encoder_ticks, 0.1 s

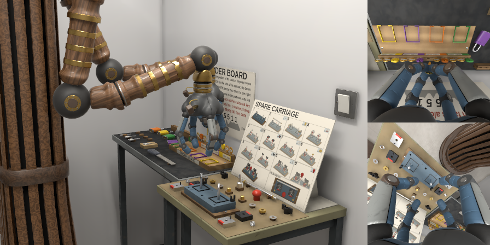R joints 13 -19 -1 130 0 -111 -97, 374 -305 184, 0 0 -100, 10 100 0, 78, tips 0 -49 179, 49 0 179, 0 48 179, -48 0 179. L joints -8 17 -4 85 1 -101 -33, 658 124 140, 2 1 -100, -70 71 -1, 2, tips 0 12 177, 11 1 177, 0 -10 178, -12 0 177. Torso joints 679. Base. Camera -354 -1538 598, 46 86 -23, 88 -47 0
2200,1837,2038,3524,2045,785,944,78,0,-49,179,49,0,179,0,48,179,-48,0,179,1953,2239,1999,3019,2056,899,1677,2,0,12,177,11,1,177,0,-10,178,-12,0,177,679,0,0,2048

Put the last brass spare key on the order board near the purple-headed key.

2200,1837,2038,3524,2046,785,944,78,0,-49,179,49,0,179,0,49,179,-48,0,179,1951,2239,1998,3014,2061,905,1676,0,0,-1,170,-7,-2,166,3,10,165,6,4,166,679,0,0,2048
